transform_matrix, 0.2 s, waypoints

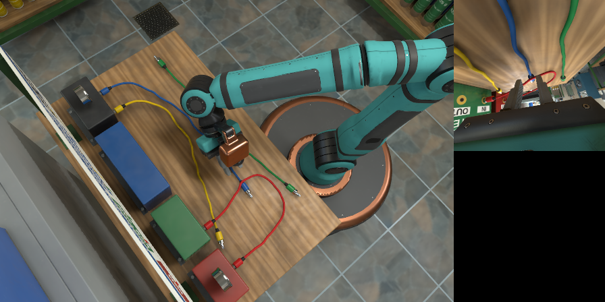R 426 -195 42, 15 69 -71, -98 21 0, 28. Camera 694 -75 990, -29 -16 -94, -67 74 8
matrix: -0.152 -0.977 0.151 0.426 -0.690 0.214 0.692 -0.195 -0.708 0.001 -0.706 0.042; gripper: 0.028

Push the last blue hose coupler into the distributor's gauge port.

matrix: -0.152 -0.977 0.151 0.425 -0.690 0.214 0.692 -0.192 -0.708 0.001 -0.706 0.030
